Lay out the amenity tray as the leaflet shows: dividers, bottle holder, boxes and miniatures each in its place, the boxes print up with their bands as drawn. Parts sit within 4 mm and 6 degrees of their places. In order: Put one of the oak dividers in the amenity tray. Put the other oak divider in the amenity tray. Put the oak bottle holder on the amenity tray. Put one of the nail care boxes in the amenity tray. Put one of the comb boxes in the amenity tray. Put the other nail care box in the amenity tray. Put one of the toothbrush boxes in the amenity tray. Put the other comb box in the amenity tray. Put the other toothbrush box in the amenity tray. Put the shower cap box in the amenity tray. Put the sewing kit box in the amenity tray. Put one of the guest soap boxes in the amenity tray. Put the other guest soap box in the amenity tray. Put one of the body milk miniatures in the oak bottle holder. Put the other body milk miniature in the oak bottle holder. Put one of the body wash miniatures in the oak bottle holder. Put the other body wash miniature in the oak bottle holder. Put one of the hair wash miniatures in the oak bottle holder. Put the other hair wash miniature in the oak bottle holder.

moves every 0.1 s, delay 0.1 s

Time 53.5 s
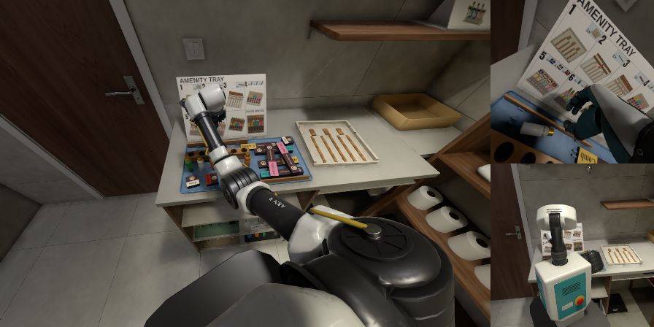C549 R468614405500600500487500599018t515531624i524563625m506563625r490540566l478539560e499597312 E468547

R526499499
R524504500
R510511499
R501524498
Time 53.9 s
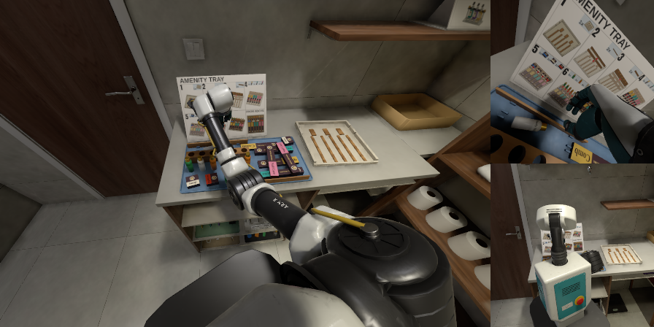C549 R476615405500600500487500599018t515531624i524563625m506563625r490540566l478539560e504601313 E468547

R498535498
R499532498
R500521499
R500510499
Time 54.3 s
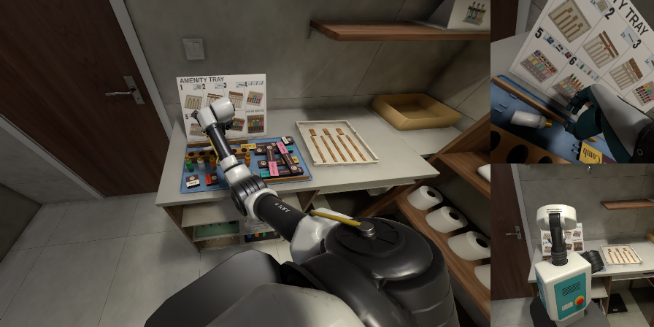C549 R476628405500600500487500599018t515531624i524563625m506563625r490540566l478539560e506605310 E468547

R500504499
R500500499
hold
hold
